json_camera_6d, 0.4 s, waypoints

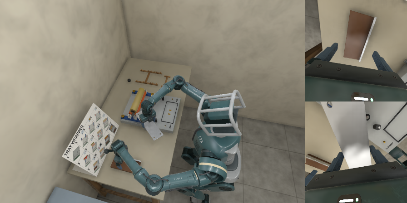R -29 159 1392, 5 63 78, 85 -43 30, 80. L -194 388 1275, 5 62 79, 26 -77 59, 106. Base. Camera 1334, -5 -62 -78
{"right": {"position": [-0.029, 0.159, 1.392], "rotation": [-0.523, -0.647, 0.555, 0.851, -0.431, 0.299], "gripper": 0.080}, "left": {"position": [-0.194, 0.388, 1.275], "rotation": [-0.966, -0.174, 0.194, 0.256, -0.768, 0.587], "gripper": 0.106}, "base": [0.000, 0.000, 0.000]}

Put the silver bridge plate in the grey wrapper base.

{"right": {"position": [0.003, 0.055, 1.448], "rotation": [-0.098, -0.769, 0.632, 0.994, -0.101, 0.031], "gripper": 0.076}, "left": {"position": [-0.194, 0.388, 1.275], "rotation": [-0.966, -0.174, 0.194, 0.256, -0.767, 0.588], "gripper": 0.106}, "base": [0.000, 0.000, 0.000]}
